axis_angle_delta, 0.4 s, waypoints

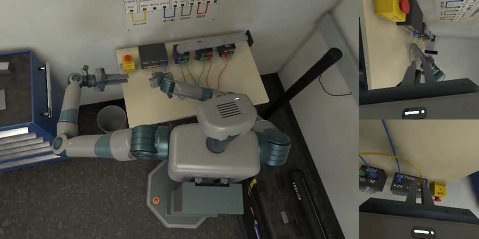R 618 243 75, 65 30 -70, -42 91 1, 13. L 521 397 176, 31 -89 -32, 31 -22 93, 24. Base. Camera -160 185 1395, 35 -7 -93, 2 -100 8

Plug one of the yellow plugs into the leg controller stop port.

right position: 3.1 4.8 -2.2; rotation: -0.03 0.00 -1.00 10.1; gripper: 0.0
left position: 0.0 0.0 0.0; rotation: -0.05 -0.98 0.17 0.1
base: 0.0 0.0 0.0
